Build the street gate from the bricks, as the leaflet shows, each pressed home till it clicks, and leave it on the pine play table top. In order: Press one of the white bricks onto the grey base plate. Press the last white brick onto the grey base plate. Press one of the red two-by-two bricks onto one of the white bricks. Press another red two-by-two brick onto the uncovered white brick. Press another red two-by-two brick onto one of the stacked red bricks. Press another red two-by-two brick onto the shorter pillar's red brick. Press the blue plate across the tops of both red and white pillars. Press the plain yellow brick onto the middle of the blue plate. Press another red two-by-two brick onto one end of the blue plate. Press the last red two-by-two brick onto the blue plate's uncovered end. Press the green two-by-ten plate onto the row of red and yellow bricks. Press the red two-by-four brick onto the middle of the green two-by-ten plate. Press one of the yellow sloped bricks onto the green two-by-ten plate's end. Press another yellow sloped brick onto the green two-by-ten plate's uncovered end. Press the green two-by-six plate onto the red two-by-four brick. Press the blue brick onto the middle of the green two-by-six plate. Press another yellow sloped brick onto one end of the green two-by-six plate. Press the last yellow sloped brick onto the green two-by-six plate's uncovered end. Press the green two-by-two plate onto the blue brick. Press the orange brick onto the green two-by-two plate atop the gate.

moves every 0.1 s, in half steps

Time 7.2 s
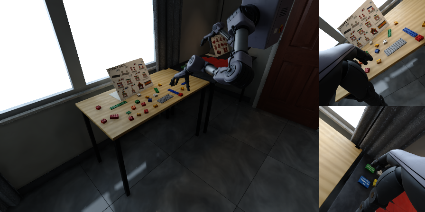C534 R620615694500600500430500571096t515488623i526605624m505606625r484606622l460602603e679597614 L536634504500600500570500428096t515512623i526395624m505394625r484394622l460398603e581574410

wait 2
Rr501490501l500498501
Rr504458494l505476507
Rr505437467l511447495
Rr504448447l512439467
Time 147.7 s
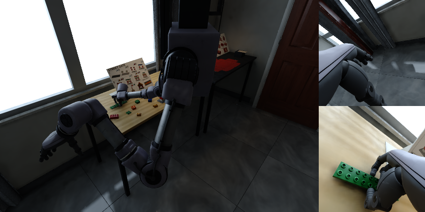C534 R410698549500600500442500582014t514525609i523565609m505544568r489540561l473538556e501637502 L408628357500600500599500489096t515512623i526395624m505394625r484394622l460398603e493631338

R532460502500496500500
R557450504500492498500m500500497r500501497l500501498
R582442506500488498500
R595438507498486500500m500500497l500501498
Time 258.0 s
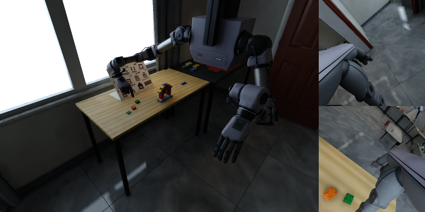C534 R438657521500600500573500432071t515488623i526603625m505544575r489540566l473538559e482600581 L562628360500600500572500569096t515512623i526395624m505394625r484394622l460398603e631631414

hold
hold
hold
R500512500t500508502i500497501
R500526500500502500500t500511501i500493500
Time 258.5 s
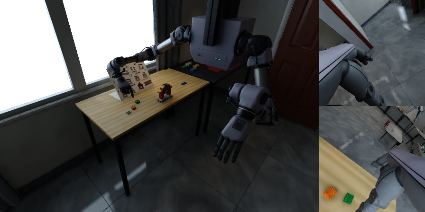C534 R437658521500600500573500432069t515489623i526603625m505544575r489540566l473538559e482601581 L562628360500600500572500569096t515512623i526395624m505394625r484394622l460398603e630631414

R498546499500504500500t500513501i499490500
R496566499500506500500t500512497i499490500
R498584499500508500500t500511492i499491496
R498592499500508502500t500511488i499490492
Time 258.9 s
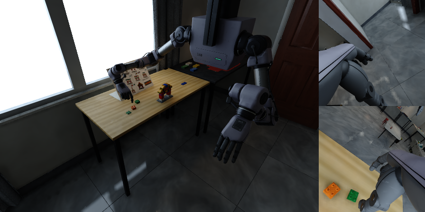C534 R437672521501600500570499428046t516506622i524590625m505544575r489540566l473538559e486610575 L562628360500600500572500569096t515512623i526395624m505394625r484394622l460398603e630632414

R496584499500508502500t500510486i500490487
R496576499500508502500t500504493i500491487
R495560497t500504495i500497493
R498546499500504502500i500497497
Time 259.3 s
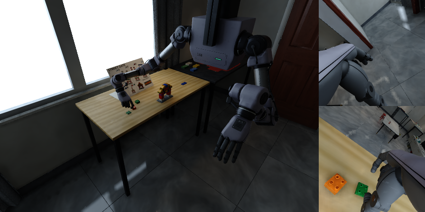C534 R436688521500600500566500425031t516515610i524577610m505544575r489540566l473538559e488619565 L562628360500600500572500569096t515512623i526395624m505394625r484394622l460398603e630632414

R498532499t500507498i500495500m500500498r500500499
R500520500t499500500i500499499m500500499r500500501
R498508500t499500500i500499499r500500501
Rt500498500m500500501r500500501
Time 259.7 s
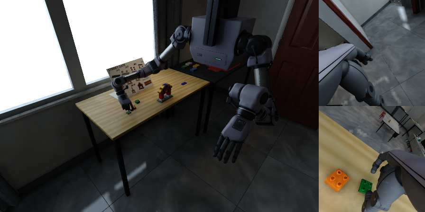C534 R436693520500600500565500424027t515518608i524575610m505544574r489540566l473538559e489620562 L562628360500600500572500569096t515512623i526395624m505394625r484394622l460398603e630631414

hold
hold
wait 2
R500510500
R500522500500502498500
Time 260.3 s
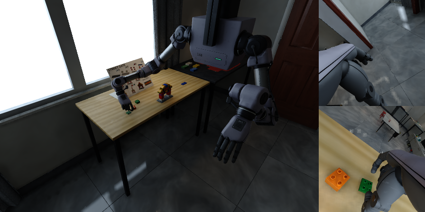C534 R435694521500600500565500424027t515517608i523575609m505544574r489540567l473538559e489621562 L562628360500600500572500569096t515512623i526395624m505394625r484394622l460398603e630631414

R501532498
R501532498500500500500
R500526500
R500516500t500503500i500499500
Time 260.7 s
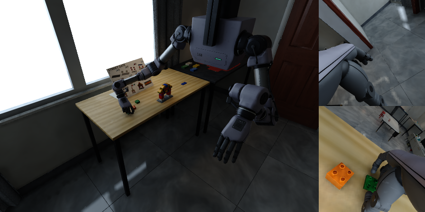C534 R436700520501600500565499424027t515517608i523575609m505544574r489540567l473538559e488622557 L562628360500600500572500569096t515512623i526395624m505394625r484394622l460398603e630631414

R498508500t500506500i500495500
hold
hold
Ri500496501
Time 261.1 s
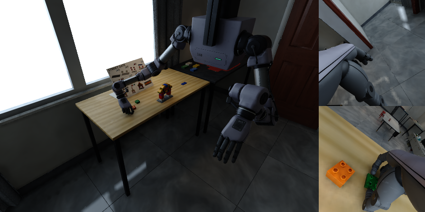C534 R435701520500600500565500424020t516523608i523571609m505544574r489540567l473538559e488622556 L562628360500600500572500569096t515512623i526395624m505394625r484394622l460398603e630631414

Rt500502501i500496501
Ri500496501
R502502501t500502500i500495500
Rt500502499i500496499r500500499
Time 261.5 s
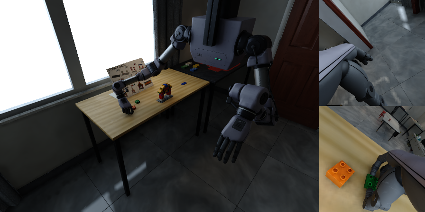C534 R435701520500600500565500424017t516524609i523567610m505544574r489540567l473538559e488622556 L562628360500600500572500569096t515512623i526395624m505394625r484394622l460398603e630631414

Rt501513495i499487493m500500497r500500497l500500498
Rt503523491i499480488
R500494500t503525489i498478486m500500497r500500497l500500497
R502484500t504527489i498476486m500500497r500500497
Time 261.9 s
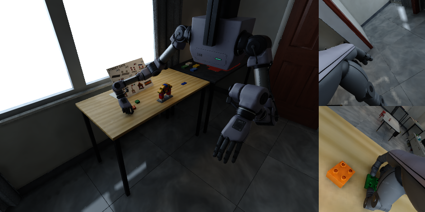C534 R436700520500600500565500424015t515525608i523566609m505544572r489540564l473538557e488622556 L562628360500600500572500569096t515512623i526395624m505394625r484394622l460398603e630631414

R504474499500498500500t504527487m500500497r500500497l500500498
R510464500500496500500m500500497r500500497l500500498
R527444493500488500500t505527486i498476484m500500497r500500497l500500498
R547422488500480500500
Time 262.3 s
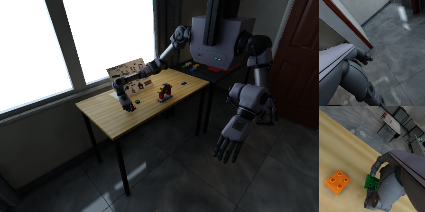C534 R438692520500600500568500427014t514526609i523566610m505544568r489540560l473538554e490621564 L562628360500600500572500569096t515512623i526395624m505394625r484394622l460398603e630631414

R562408484500474498500m500500497r500501497l500501498
R572400482500470498500
R571408480500470498500m500500497l500501498
R568416483500472498500r500501499
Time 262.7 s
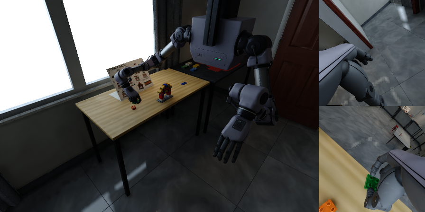C534 R453672516499600501582501442014t514526609i523566610m505544565r488541557l473539552e492613578 L562628360500600500572500569096t515512623i526395624m505394625r484394622l460398603e631631414

R558430485499476496500
R545450489499482496500m500501499r500501499l500501499
R531470490500486498500
R519484495500490498500
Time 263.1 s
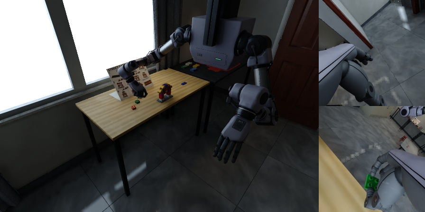C534 R463660514499600500589501455014t514526609i523566610m505545563r488542556l472540551e490608583 L562628360500600500572500569096t515512623i526395624m505394625r484394622l460398603e630631414

R510496498
hold
R500500500
hold
B499500499
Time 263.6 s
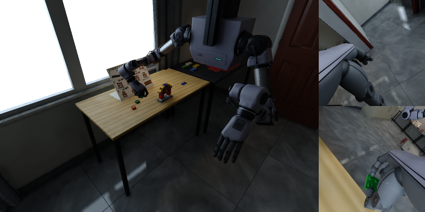C534 R464659513500600500590500457014t514526609i523566610m505545563r488542556l472540551e490608583 L562628360500600500572500569096t515512623i526395624m505394625r484394622l460398603e630631414

B497501492
B492503479
B487505463
B482507450
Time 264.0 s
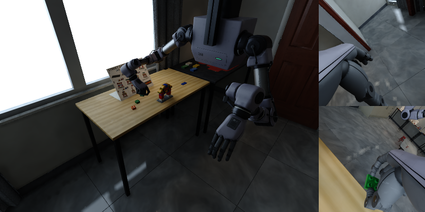C534 R468659522500600500587500451014t514526609i523566610m505545563r488542556l472540551e498608590 L557628363500600500576500565096t515512623i526395624m505394625r484394622l460398603e628631413

B478508439
B475509432
Rt506527485r500501500 B475510428
B474511427
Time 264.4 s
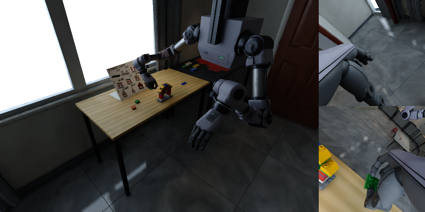C534 R485659549500600500576500435014t514526609i523566610m505545563r488542556l472540551e528607610 L540628376500600500587500549096t515512623i526395624m505394625r484394622l460398603e620632410

B476510432
B478508439
B482506451
R498500499 B487505464
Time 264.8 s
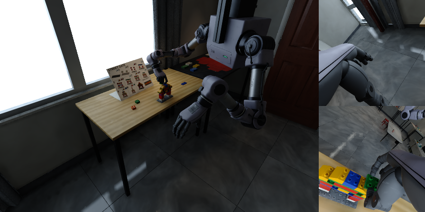C534 R505659570500600500563500422014t514526609i523566610m505545563r488543556l472540551e558607622 L528628390500600500595500532096t515512623i526395624m505394625r484394622l460398603e612632409

B493503478
hold
hold
hold
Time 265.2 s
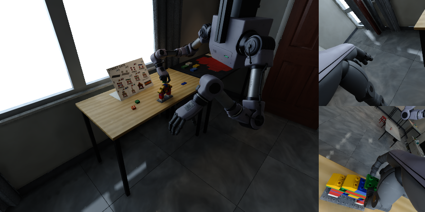C534 R509659574500600500560500420014t514526609i523566610m505545563r488543556l472540551e565608624 L525628393500600500596500528096t515512623i526395624m505394625r484394622l460398603e610632409

hold
hold
hold
R503502503501500504500
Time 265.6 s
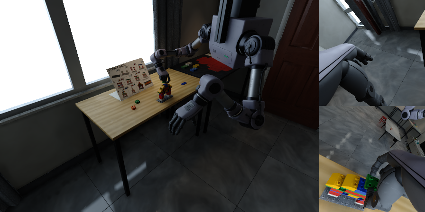C534 R509660574500600500560500420014t514526609i523566610m505545563r488543556l472540551e565608624 L525628393500600500596500528096t515512623i526395624m505394625r484394622l460398603e610631409

R507506504502500508500
R507510504502498510500
R505512503502498508500
R502510500
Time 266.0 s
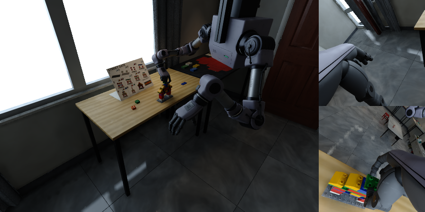C534 R510661575495600502560505420014t514526609i523566610m505545563r488543556l472540551e567605626 L525628393500600500596500528096t515512623i526395624m505394625r484394622l460398603e610631409

R500510500
R500508500
R500506500
R500506500
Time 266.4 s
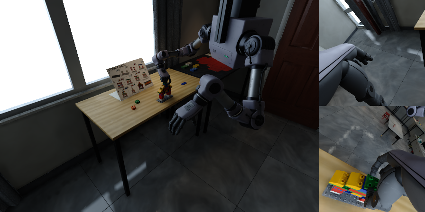C534 R510663575494600502560505420014t514526609i523566610m505545563r488543556l472540551e568607625 L525628393500600500596500528096t515512623i526395624m505394625r484394622l460398603e610631409

R500506500
R500506500
R500506500
R500504500t507527485i498475485
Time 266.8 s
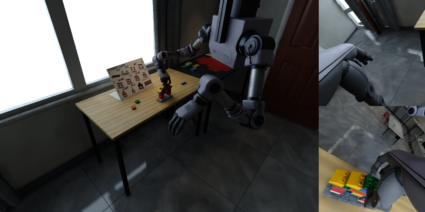C534 R510664575494600502560505420014t515526609i523566610m505545563r488543556l472540551e568608624 L525628393500600500596500528096t515512623i526395624m505394625r484394622l460398603e610631409

R502504501
hold
hold
hold
R500502500
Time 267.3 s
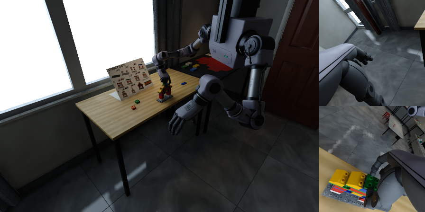C534 R510664575494600501560505420014t515526609i523566610m505545563r488543556l472540551e568608625 L525628393500600500596500528096t515512623i526395624m505394625r484394622l460398603e610631409

R500500500t505521489i499480489
Rt502508497i500493497
Rt500499500i500500501
Ri500501500
Rt500499500
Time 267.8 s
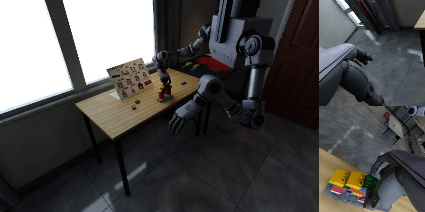C534 R510664575494600502560505420017t515524609i523567610m505545563r488543556l472540551e568608625 L525628393500600500596500528096t515512623i526395624m505394625r484394622l460398603e610631409

Rt500499500i500501499
Rt500497500i500503500
Rt500492501i501507500m500499503r500499503l500499502
Rt501491500i501508500m500500506r500498506l501498505
Rt501496499i501505499m500500506r500497507l501498506
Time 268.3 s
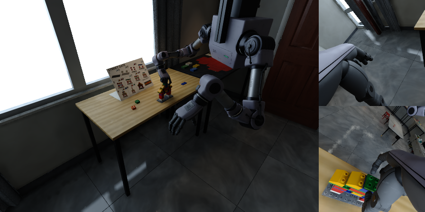C534 R510664575494600502560505420028t515516610i523574610m505544567r488542560l473538554e568608624 L525628393500600500596500528096t515512623i526395624m505394625r484394622l460398603e610631409

Rt500500499m500500506r500498506l500499505
Rt500502499i500499500m500499505r500499504l500500504
R500498500m500499504r500500503
R500488500498500499500m500500503
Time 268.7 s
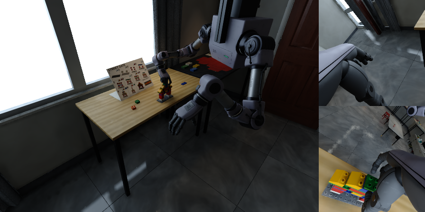C534 R510664575494600501560504420026t515518608i523574610m505543573r489540565l473538559e568608625 L525628393500600500596500528096t515512623i526395624m505394625r484394622l460398603e610631409

R498478500495500497500
R494474501489500490500m500500501
R492476500483500484500
R491478498481500482500
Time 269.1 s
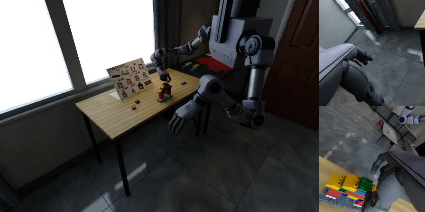C534 R510659574503600492560492420026t515518608i523574610m505544574r489540566l473538559e565604626 L525628393500600500596500528096t515512623i526395624m505394625r484394622l460398603e610631409

R494482500481500482500
R496488501486500485500
R496492499491500490500
hold
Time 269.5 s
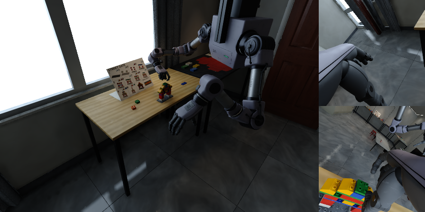C534 R509656574512598483559479422026t515518608i523574610m505544574r489540566l473538559e561605624 L525628393500600500596500528096t515512623i526395624m505394625r484394622l460398603e610631409

R500500500
hold
hold
Ri500501500
Rt513507503i501508502m500500505r500500501
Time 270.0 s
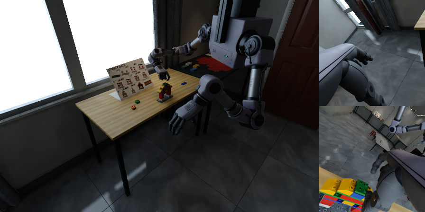C534 R509656574512598483559479422026t516518608i523575610m505544574r489540566l473538559e561606624 L525628393500600500596500528096t515512623i526395624m505394625r484394622l460398603e610631409

Rt537527501i502528508m500511532r500499516l500499506
Rt549549490i505553498m500554551r499525548l499507528
Rt537564473i506558484m500598530r494577547l492543544
Rt505564464i504539481m500598495r492598519l484579524
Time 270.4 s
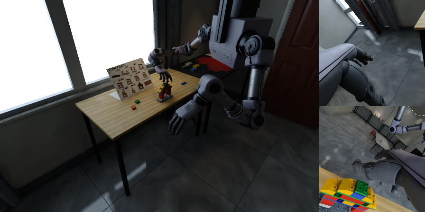C534 R509656574512598483559479422037t571573594i529633606m505615626r486585621l469558600e561606624 L525628393500600500596500528096t515512623i526395624m505394625r484394622l460398603e610631409

Ri502514490r493577488l485572502
Rt489517490i500504496m500512492
Rt496500502i499491509m500493505r499510491l498511491
Rt497486510i496463525m500453521r502482512l500498501
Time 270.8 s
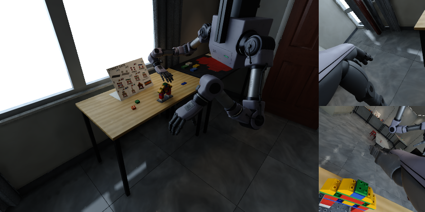C534 R509656574512598483559479422025t559600578i529637604m505642612r480640602l457617591e561606624 L525628393500600500596500528096t515512623i526395624m505394625r484394622l460398603e610631409

Rt489472512i492429529m500412500r506434515l508462513
Rt477460508i492423517m500411468r508405484l515428495
Rt468457498i494441501m500442452r506424450l514429471
Rt475470494l508459460
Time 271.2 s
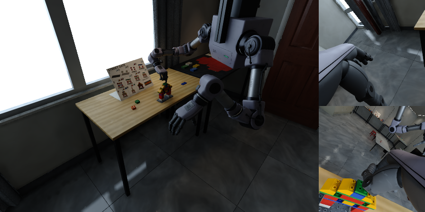C534 R509656574512598483559479422000t533557587i521551626m505545584r489541580l473541580e561606624 L525628393500600500596500528096t515512623i526395624m505394625r484394622l460398603e610631409

Rt485484495
Rt493495494i500502501m500499494r500500493
R500502500t492498493i500504502m500500496r500500498l500500495
R500510502t491497495l500500496
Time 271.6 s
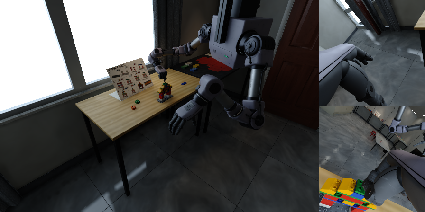C534 R509656574512598483559480422000t530548587i520537620m505544575r489540566l473537562e561606624 L525628393500600500596500528096t515512623i526395624m505394625r484394622l460398603e610631409

R502520501500500498500t492498494
R502518501t492498496
R500510500t492498494
R499508502t492498496i501509504
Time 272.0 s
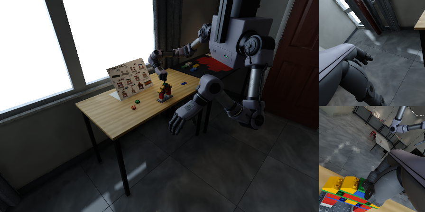C534 R509659574513598483559479422000t530547586i519536620m505544575r489540566l473537560e562608622 L525628393500600500596500528096t515512623i526395624m505394625r484394622l460398603e610631409

R500510500t492498494i501510505
R502512500t492498496i501512505
R502514501t492498495i501513506
R504516501t492498497i501515506
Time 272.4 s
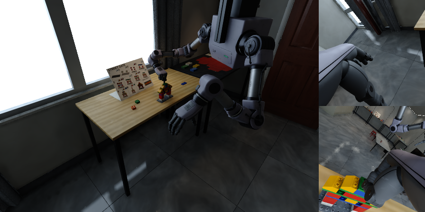C534 R509660575513598483559479422000t530545585i519536620m505544575r489540566l473537560e562609622 L525628393500600500596500528096t515512623i526395624m505394625r484394622l460398603e610631409

R506518500500500500500t492499496i501517507
R504520501t492498497
Rt492498495i502520508
Rt492498496i502522509
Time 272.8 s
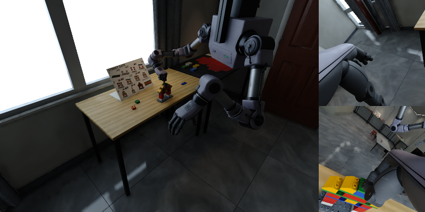C534 R509660574513598484559480422000t530546586i519533618m505544575r489540566l473537560e562609622 L525628393500600500596500528096t515512623i526395624m505394625r484394622l460398603e610631409

Rt492498495i502524509
Rt492498496i502526511
R506520500t492498495i502529511
R508522500t492498496i503530511
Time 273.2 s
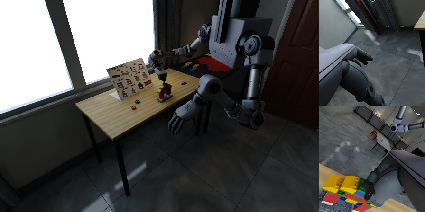C534 R509660575512598484559480422000t530546586i519535619m505544575r489540566l473537560e562609622 L524628393500600500596500528096t515512623i526395624m505394625r484394622l460398603e610631409

R508524500t492498495i503530510
R510526498t492498496i503532510
Rt492498495i503533510
Rt492498496i503535510
Rt492498495i503535509
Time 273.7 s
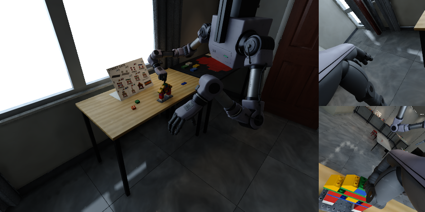C534 R508659575512598485559480422000t524544583i520543623m505544575r489540566l473537560e562609622 L524628394500600500596500528096t515512623i526395624m505394625r484394622l460398603e610631409

Ri503533507
R515530492t499500498i503532506
Rt499500499i503531505
Ri502520501
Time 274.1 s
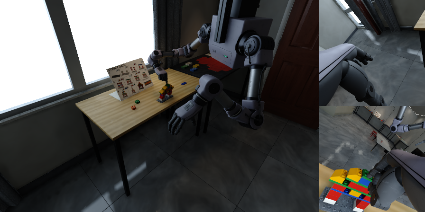C534 R510661575514598483559478422001t522544580i523576629m505544575r489540566l473537560e562610621 L525628393500600500596500528096t515512623i526395624m505394625r484394622l460398603e610632409

Ri500502500
Ri499492500
Ri499487500
Ri498483500
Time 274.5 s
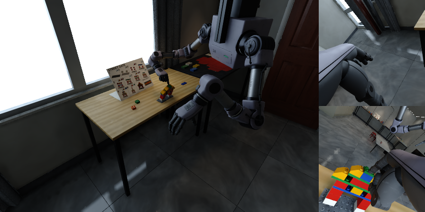C534 R510662575515597482559477423004t521544580i524582629m505544575r489540566l473537560e562610621 L525628393500600500596500528096t515512623i526395624m505394625r484394622l460398603e610631409

Ri498481499
Ri498478498
Ri498477497
Ri498476496
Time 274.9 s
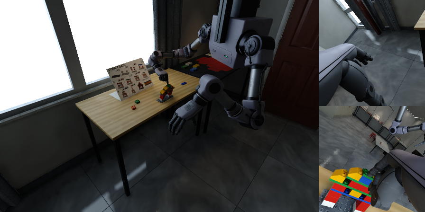C534 R510661574515597482559476423000t521544580i523571629m505544575r489540566l473537560e562610621 L525628393500600500596500528096t515512623i526395624m505394625r484394622l460398603e610631409

Ri498479496
Ri498482495
Ri499488496
Ri499490496
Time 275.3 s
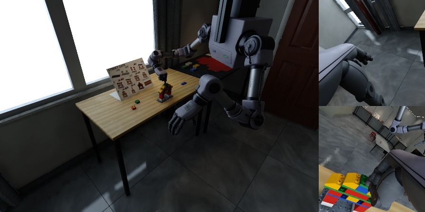C534 R509660575514597483559478422000t521544580i520544623m505544575r489540566l473537560e562609621 L525628393500600500596500528096t515512623i526395624m505394625r484394622l460398603e610631409

hold
Ri500498499
Ri500501500
Ri500502501
R504514501i500503501
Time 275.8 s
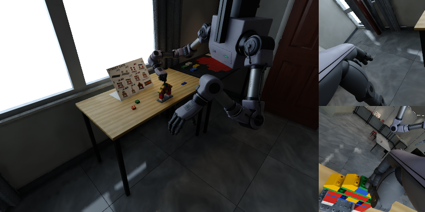C534 R509661575513598484559479422000t521542581i520541622m505544575r489540566l473537560e562609621 L524628393500600500596500528096t515512623i526395624m505394625r484394622l460398603e610631409

R500508502
R500504502
R498498500i500504502
R498492500
